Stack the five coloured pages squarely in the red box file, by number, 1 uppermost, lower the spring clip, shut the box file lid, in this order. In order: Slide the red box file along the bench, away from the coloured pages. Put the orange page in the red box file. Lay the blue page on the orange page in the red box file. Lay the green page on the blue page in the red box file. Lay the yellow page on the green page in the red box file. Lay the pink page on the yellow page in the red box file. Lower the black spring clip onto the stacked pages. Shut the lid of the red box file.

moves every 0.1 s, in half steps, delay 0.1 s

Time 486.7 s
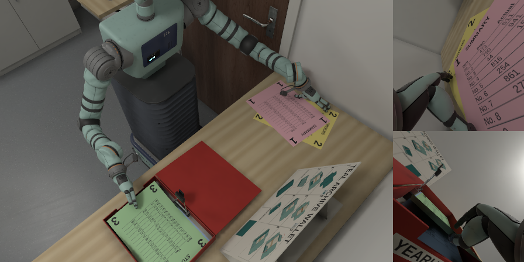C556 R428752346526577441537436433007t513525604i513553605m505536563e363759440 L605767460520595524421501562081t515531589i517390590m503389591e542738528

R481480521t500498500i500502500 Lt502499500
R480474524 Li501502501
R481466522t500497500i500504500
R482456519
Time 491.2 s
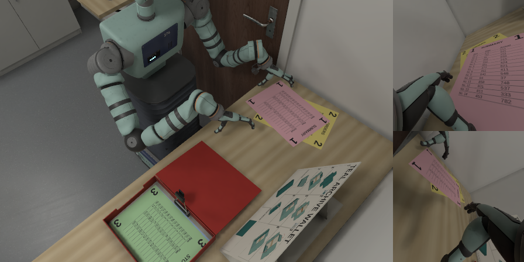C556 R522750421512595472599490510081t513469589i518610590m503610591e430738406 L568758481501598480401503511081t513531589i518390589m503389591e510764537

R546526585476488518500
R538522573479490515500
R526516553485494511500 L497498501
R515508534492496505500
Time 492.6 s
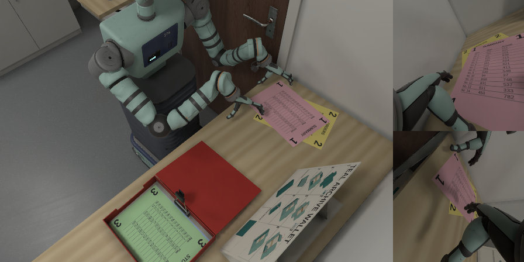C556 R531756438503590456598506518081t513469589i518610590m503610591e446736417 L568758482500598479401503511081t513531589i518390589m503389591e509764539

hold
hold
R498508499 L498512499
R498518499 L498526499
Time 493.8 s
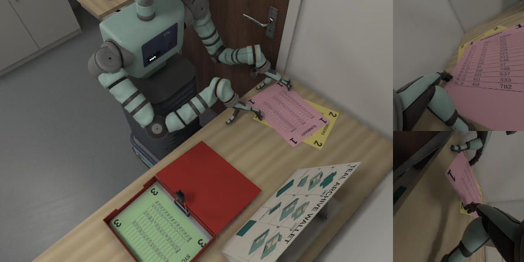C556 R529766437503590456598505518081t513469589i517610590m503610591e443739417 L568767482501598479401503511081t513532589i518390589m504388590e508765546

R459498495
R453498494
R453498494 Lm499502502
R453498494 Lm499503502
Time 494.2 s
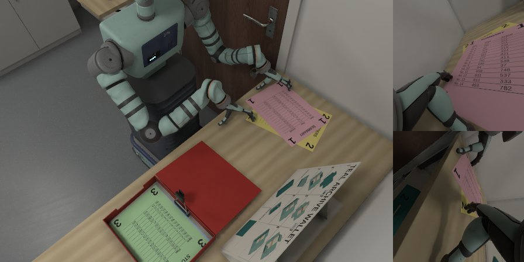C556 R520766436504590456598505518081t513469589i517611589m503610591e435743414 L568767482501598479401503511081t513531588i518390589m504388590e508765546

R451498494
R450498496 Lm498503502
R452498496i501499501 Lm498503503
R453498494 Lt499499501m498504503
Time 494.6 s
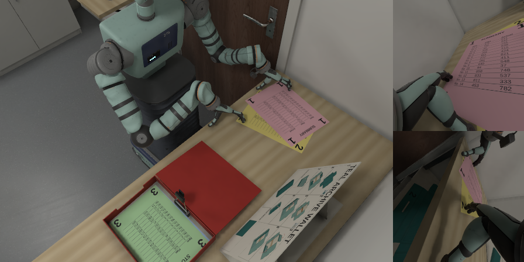C556 R509766435504590456598505518081t513469589i517611589m503610591e426746411 L568767482501598479401503511081t513531588i518390589m504388590e508765546

R451498494
R452498496
R453498494i501498501
R453498494 Lm499505503
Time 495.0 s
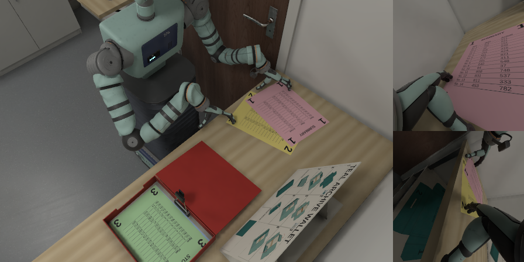C556 R499766433504590456598505518081t513469589i518610590m503610591e417748409 L568767482501598479401503511081t513531589i518390589m503388590e508765546

R451498494
R453498494e458496486 Lt499500501
R453498494
R453498494 Lm499505503
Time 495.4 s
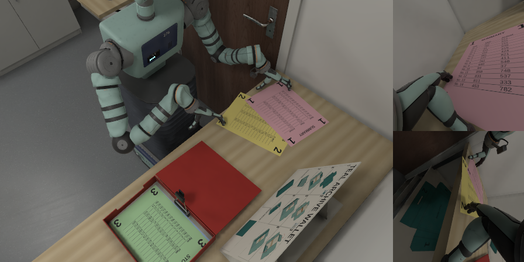C556 R490765432504590456598505518081t513469589i518610590m503610591e410748407 L568767482501598479401503511081t513531589i518390589m503389591e508765546

R453498494i500499501
R453498494 Lt497499501
R460500497 Lt498499500
R470498499 Lm499505502
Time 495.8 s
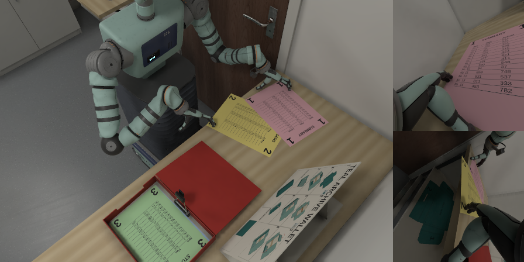C556 R479765431504590456598505518081t513469589i518609590m503610591e399747405 L568767482501598479401503511081t513531589i518390589m503389591e508765546

R485498501i500500501 Lm499505502
R496496500
R500480500
R500462500i500499500
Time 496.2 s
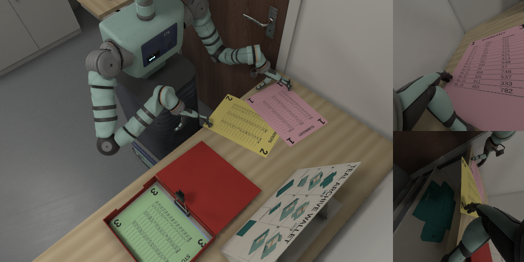C556 R476764431503590456598505518081t513469589i518610591m503610591e396746405 L568767482501598479401503511081t512531589i518390589m503390591e508765546

R500456500i500500499 Lt499500501m500505503
R499458502e522506504
R499474502e515514512
hold
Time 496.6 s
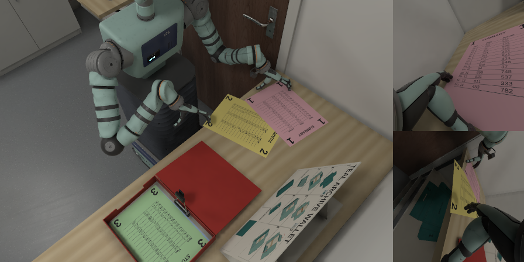C556 R476756431503590456598505518081t513469589i518610590m503610591e400747405 L568767482501598479401503511081t513531589i518390589m504390591e508765546

R500496500500500500500 Lt498499500
Lt497499500m499504503
Lt498499500
Rt500502502i499497503m500494503 Lt499500500
Rt500507507i497491508m500467506
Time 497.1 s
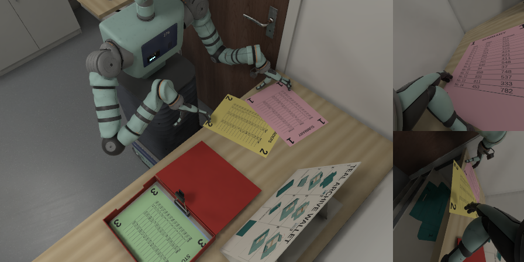C556 R476756430503590456598505518081t513469589i518610590m503610591e400747405 L568767482501598479401503511081t512531589i518390589m503390591e508765546

Rt500513510i496484512m501439492
Rt501517510i496484510m502439472 Lm500504502
Rt502514508i498487507m501462467
Lt499500500
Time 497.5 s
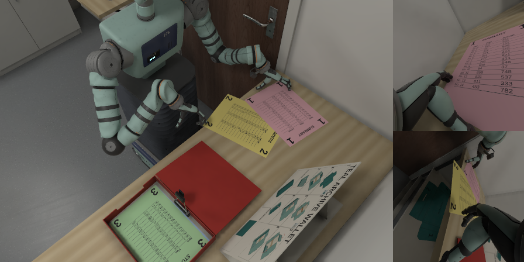C556 R476756430503590456598505518073t513483600i513594602m504544577e400747405 L568767482501598479401504511081t512531589i518390589m503390591e508765546

Lt500499500
Rt498501500m500499497
R502498505t498502500i500499500e502508507
R509496514496500494500e507542548 Lm499503502
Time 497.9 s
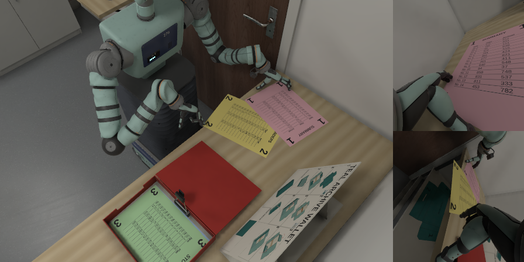C556 R476756431503590456598505518060t514490603i513588604m505537563e401748406 L568767482501598479401504511081t513531588i518390589m504390591e508765546

R514494520494504489500t499503501i499498501e507574593 Lt500500501
R520492527490510481500e511572605 Lt501500500
R526490534488514476500t500505501i500498500e513542572 Lt500500501
R529492537486514475500t500507501i500497501m500500499
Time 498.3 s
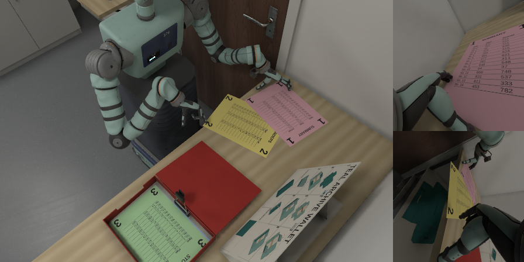C556 R480755434509588453599498515056t512492604i512585605m505537562e402759421 L568767482501598479401504511081t513531589i518390589m503390591e508765546

R529492537485512473500t500503500i500498500m500499500
R527492534488512470500t500501500
R529492531493510469500t500503501i500496501m500500499
R528494528499510470500t500505500i500500499m500501500
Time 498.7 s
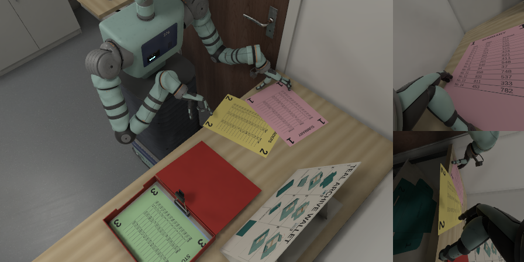C556 R487754442521579443597478505049t513497604i513581606m505536562e406762427 L568767482501598479401504511081t513531589i518390589m503390591e508765546

R526494527503508469500t500504500i500499499 Lt499500500
R525496525504508467500i500495498m500500501
R524498520504508467500t500503499i500496498e508498497
R521500517504510467500t500503500e507500498 Lm499502502
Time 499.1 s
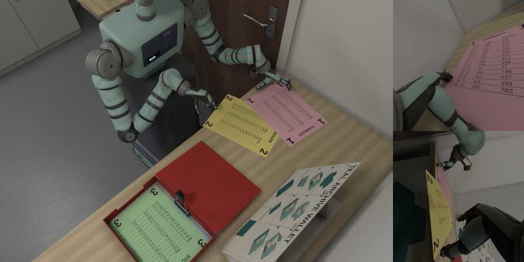C556 R493753448535573442590456498042t513502605i513576607m505537562e408762429 L568767482501598479401504511081t513531589i518390589m503390591e508765546

R517504517503510469500t500504500i500500499 Lt499499500
R514508520503508469500t500504500i500496500 Lt498499500
R511510521506508468500t500504500i500494500 Lt499499499
R507514522506508468500t500504500 Lt499500500
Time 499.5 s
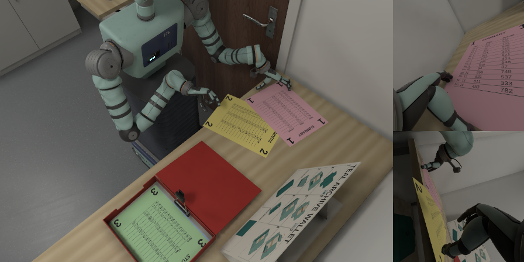C556 R498754452549564441574433489035t513506605i513571605m505537563e408763432 L568767482501598479401504511081t512531589i518390589m503389591e508765546

R501518524503510469500t500506500i500495500 Lt500499500
R497522525503510469500t500504500i500495500 Lt501500500
R494526526503508469500t500506500i500495500e494508526 Lt500500501
R492528525503508469500t500504500i500495500 Lt501500500
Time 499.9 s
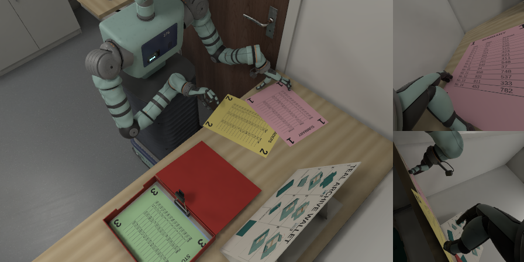C556 R499759458559553439555418482026t513512605i513564605m505537563e407766438 L568767482501598479401504511081t513531588i518390589m503389591e508765546

R491528524505508472500t500504500i500495500 Lt500500501m499502501
R490522520504506478500t500504500
R492514514502504484500t500504500
R495506507t500502500i500498500 Lt499500500
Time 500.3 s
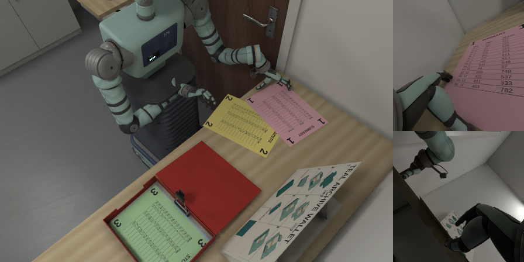C556 R497764462565543437537410477019t513517605i513559605m505537563e405768445 L568767482501598479401504511081t513531589i518390589m503389591e508765546

Rt500504499i500495499m500500498
Rt500501500i500499500m501500500
R499498502t500501500i500501500m500500501
R500498500t500501500i500501500m500500501
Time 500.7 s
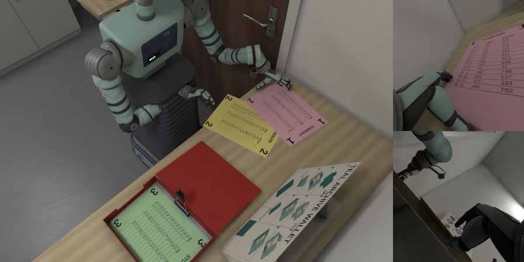C556 R497765463565541437535409477015t513519604i513557605m506536562e405768445 L568767482501598479401504511081t513531589i518390589m503389591e508765546

R507498492t500503500i500497500m500500499
R517500483t500502500i500499500m499500500
R523500479t500502500i500499500m499500500
R523498479t500504499i500497499m500500498
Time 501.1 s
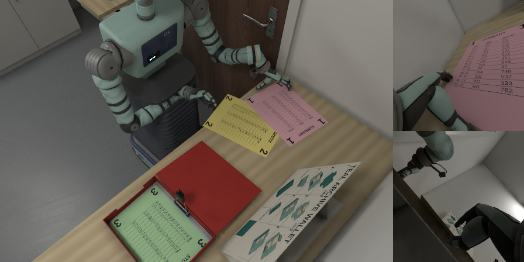C556 R500765460565541437535409477012t513522604i513556605m505536562e407767444 L568767482501598479401504511081t513532589i518390589m503389591e508765546

R520496482t499500500i499500500m501500500
R517498485t500503500i500498500m501500499
R510498491t500502500i500498500m500500498
Rt500500501i500500501m500500501 Lt499499500
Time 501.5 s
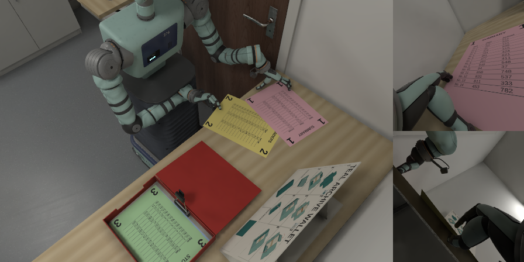C556 R504765456565542437535409477008t513525604i513554605m506536560e409767442 L568767482501598479401504511081t513532589i518390589m503389591e508765546

Rt500499500
Rt500501500i500499500
Rt500505500i501494500 Lt499499501
Lt500499501
Rt499504500i500494500
